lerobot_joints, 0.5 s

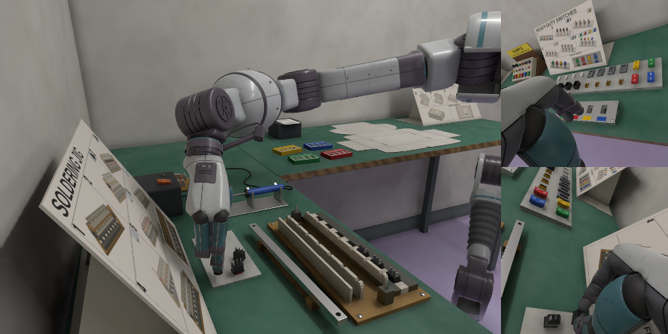R joints 101 64 -65 72 96 -58 -30, 851 -539 852, 0 -1 -100, 86 51 0, 0, tips 21 44 153, 25 73 155, 8 55 86. L joints 122 30 -75 113 58 -97 77, 718 -23 1033, 0 0 -100, -100 0 0, 119, tips 22 14 152, 30 -130 154, 6 -130 154. Torso joints 341. Camera 1232 -228 1174, -80 -50 -32, -52 85 -3
{"right_j1.pos": 101.2, "right_j2.pos": 63.6, "right_j3.pos": -65.1, "right_j4.pos": 71.9, "right_j5.pos": 96.2, "right_j6.pos": -58.3, "right_j7.pos": -29.5, "right_grip.pos": 0, "right_thumb_x.pos": 20.9, "right_thumb_y.pos": 44.2, "right_thumb_z.pos": 152.8, "right_index_x.pos": 24.6, "right_index_y.pos": 73.4, "right_index_z.pos": 154.8, "right_middle_x.pos": 8.5, "right_middle_y.pos": 54.6, "right_middle_z.pos": 86.2, "left_j1.pos": 122.3, "left_j2.pos": 29.9, "left_j3.pos": -74.8, "left_j4.pos": 113.2, "left_j5.pos": 58.1, "left_j6.pos": -97.4, "left_j7.pos": 76.7, "left_grip.pos": 100, "left_thumb_x.pos": 21.5, "left_thumb_y.pos": 13.5, "left_thumb_z.pos": 151.9, "left_index_x.pos": 29.9, "left_index_y.pos": -129.7, "left_index_z.pos": 153.6, "left_middle_x.pos": 5.8, "left_middle_y.pos": -130.2, "left_middle_z.pos": 154.5, "t1.pos": 340.7}

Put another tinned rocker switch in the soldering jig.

{"right_j1.pos": 101.3, "right_j2.pos": 70.3, "right_j3.pos": -65.0, "right_j4.pos": 86.6, "right_j5.pos": 97.4, "right_j6.pos": -58.6, "right_j7.pos": -25.4, "right_grip.pos": 0, "right_thumb_x.pos": 23.3, "right_thumb_y.pos": 60.6, "right_thumb_z.pos": 147.1, "right_index_x.pos": 27.0, "right_index_y.pos": 57.0, "right_index_z.pos": 149.2, "right_middle_x.pos": 8.5, "right_middle_y.pos": 54.6, "right_middle_z.pos": 79.3, "left_j1.pos": 122.3, "left_j2.pos": 29.9, "left_j3.pos": -74.8, "left_j4.pos": 113.1, "left_j5.pos": 58.1, "left_j6.pos": -97.3, "left_j7.pos": 76.7, "left_grip.pos": 100, "left_thumb_x.pos": 21.5, "left_thumb_y.pos": 13.5, "left_thumb_z.pos": 151.9, "left_index_x.pos": 29.9, "left_index_y.pos": -129.7, "left_index_z.pos": 153.6, "left_middle_x.pos": 5.8, "left_middle_y.pos": -130.2, "left_middle_z.pos": 154.5, "t1.pos": 340.6}
